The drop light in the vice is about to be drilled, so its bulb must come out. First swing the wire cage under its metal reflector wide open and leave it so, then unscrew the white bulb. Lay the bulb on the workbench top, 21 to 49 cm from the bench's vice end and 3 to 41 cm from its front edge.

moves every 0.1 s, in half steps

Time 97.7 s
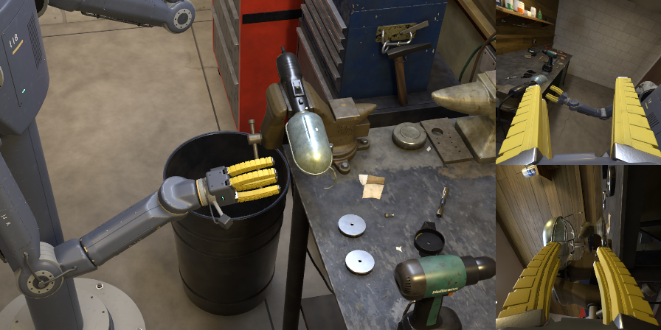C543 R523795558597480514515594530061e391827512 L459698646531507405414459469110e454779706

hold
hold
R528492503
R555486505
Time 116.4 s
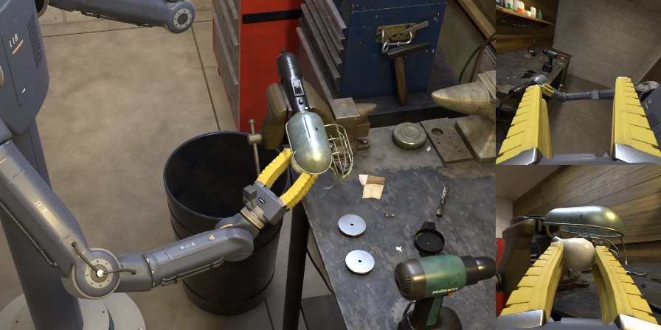C543 R539789563565446554570515430050e427801489 L459698646531507405414459469110e454780706

Re521470481
Re525466479
R500500500498500499504e523466482
Re525466483
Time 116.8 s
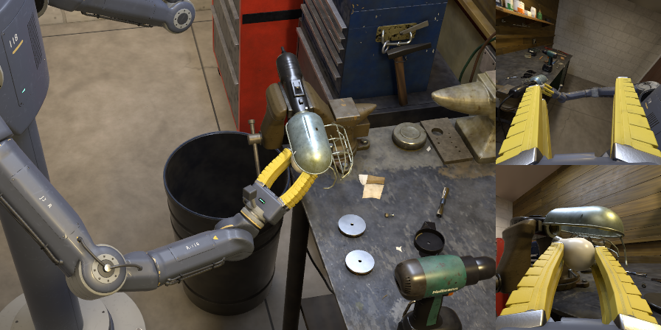C543 R539789563565446554570514430049e432794486 L459698646531507405414459469110e454779706

R495504489501502506500e510472473
R481514462500506520500
R467524437499510532500
R460526426500512534500
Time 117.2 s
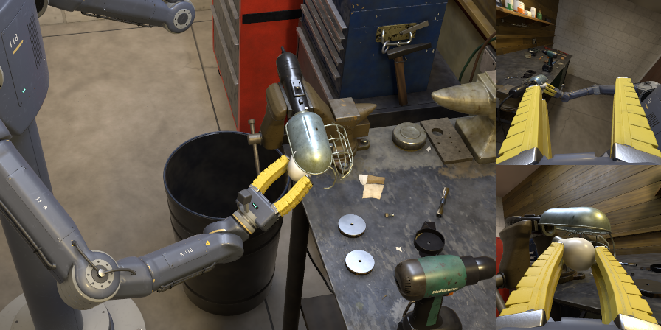C543 R535791556573455551565523427049e427791475 L459698646531507405414459469110e454780706

R465524433501512536500
R474518437501512536500
R485514442500512534500
R495510449500512534500e463488463
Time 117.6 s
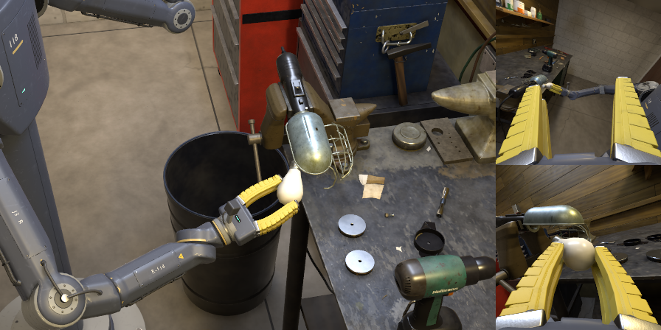C543 R530795542587475544550538422049e414791463 L459698646531507405414459469110e454780706

R503504455500512534500e481476464
R507500460500512534500
R510502463501512533500
R511504461500512534500
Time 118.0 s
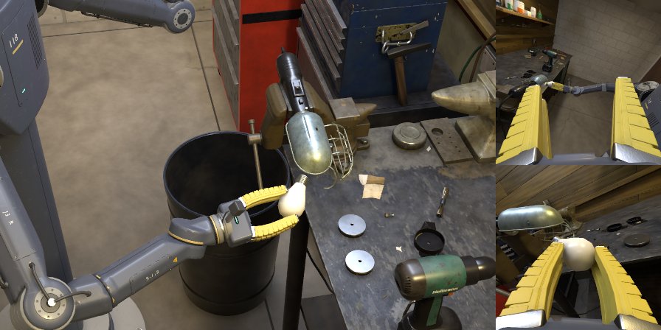C543 R531796534593497536533548419049e413783455 L459698646531507405414459469110e454780706

R512504459499512536500
R512504459499512539500
R517504463501514540500
R531502468502514538500
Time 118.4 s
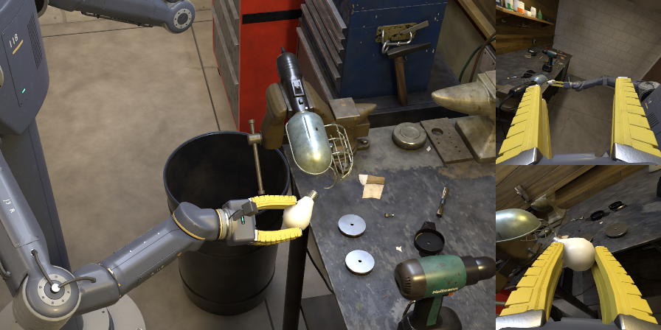C543 R534797526594521527512553416049e419766449 L459698646531507405414459469110e454779706

R546500477500514537500
R565498488499512539500
R580494499499512539500
R591492504499514539500
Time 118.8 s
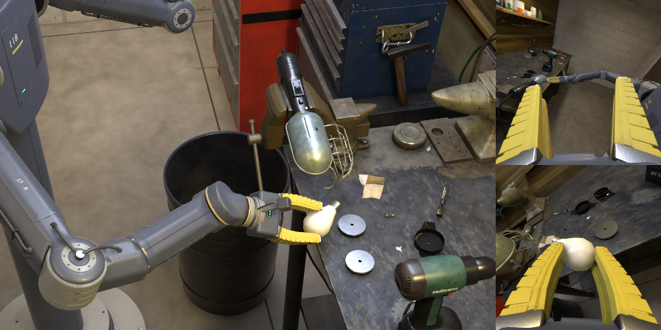C543 R546796523587545519491553416049e434750453 L459698646531507405414459469110e454779706

R594494506499514539500
R594492506501514540500
R594494506502514538500
R587500506500514534500
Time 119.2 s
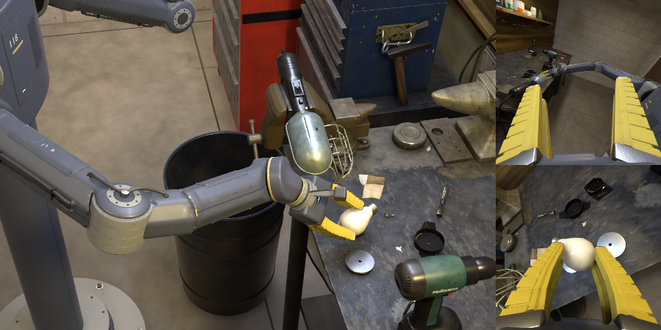C543 R566795524573567512469548418049e454732471 L459698646531507405414459469110e454779706

R579512508499512532500
R564524507500510527500
R550538506502508521500
R529546504499506514500
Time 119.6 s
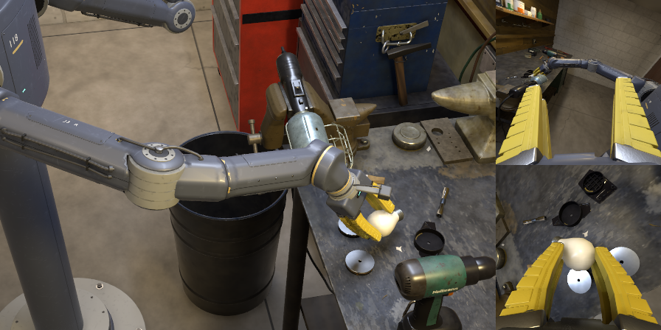C543 R581798526559580507455540420049e466732494 L459698646531507405414459469110e454779706

R513546502500504507500
R503536500499504504500
R501526498500502503500
R500516500
